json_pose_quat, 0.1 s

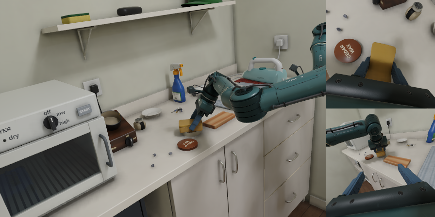R 403 118 111, 66 71 -25, 73 -68 0, 94. L 607 337 41, 39 43 -82, 74 -67 0, 55. Camera -98 982 480, 76 -55 -35, -62 -77 -14
{"right": {"position": [0.403, 0.118, 0.111], "rotation": [0.245, -0.726, -0.314, -0.560], "gripper": 0.094}, "left": {"position": [0.607, 0.337, 0.041], "rotation": [0.123, -0.871, -0.388, -0.276], "gripper": 0.055}}

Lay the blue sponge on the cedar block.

{"right": {"position": [0.404, 0.118, 0.111], "rotation": [0.245, -0.726, -0.314, -0.561]}, "left": {"position": [0.606, 0.333, 0.048], "rotation": [0.128, -0.866, -0.401, -0.270], "gripper": 0.054}}
